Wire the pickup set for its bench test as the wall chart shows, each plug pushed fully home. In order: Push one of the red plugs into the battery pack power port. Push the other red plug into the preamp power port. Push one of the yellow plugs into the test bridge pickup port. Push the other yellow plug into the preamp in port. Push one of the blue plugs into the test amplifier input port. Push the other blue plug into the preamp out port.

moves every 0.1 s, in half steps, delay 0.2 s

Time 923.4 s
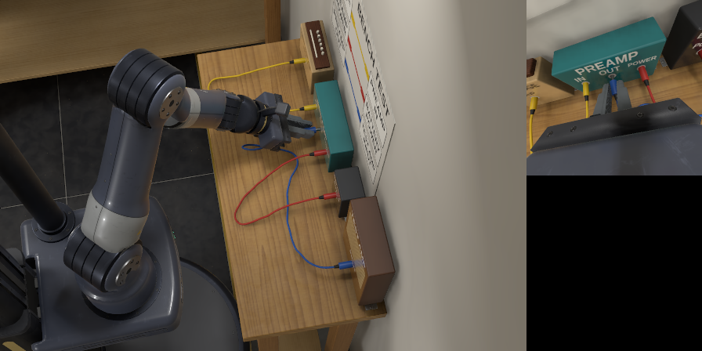C566 R516875441575565513517500401013e450762403

R528502504
R524502502
hold
hold
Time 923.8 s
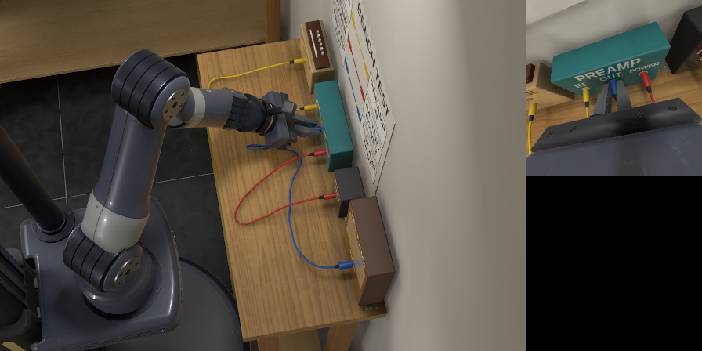C566 R519875442575565513517500401013e451763403

R512500500
R503500498
R501500497
R498500497
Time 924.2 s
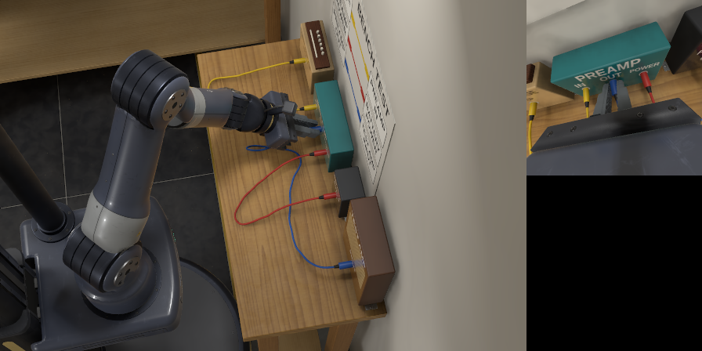C566 R519875442575565513517500401013e451763403

hold
hold
R501502497502502499518
hold
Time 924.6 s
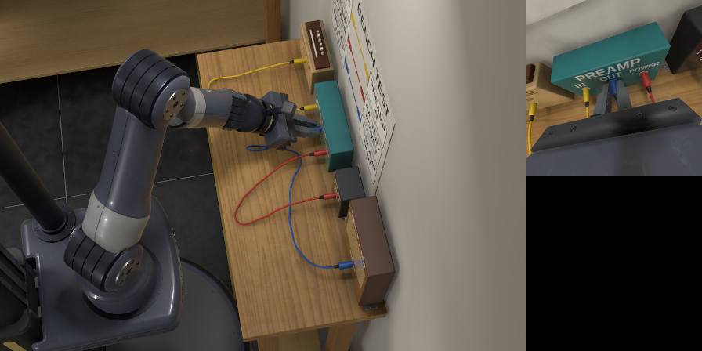C566 R519875442575564513517500401013e451763403

R501502497499500498500
R499498498
R494490497
R485476495
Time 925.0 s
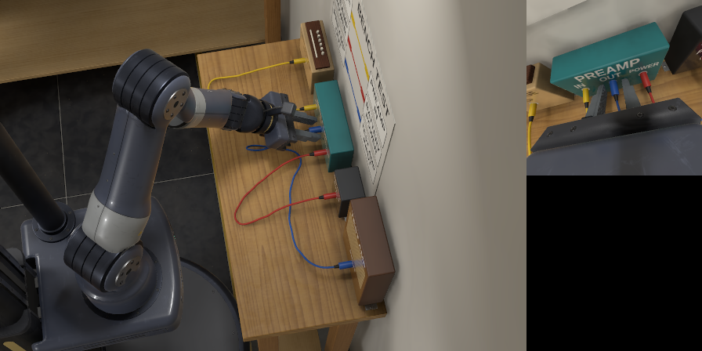C566 R519875441576564512516500401031e451763403

R473458493
R460442491500500500520
R451430487
R448426487501500502524
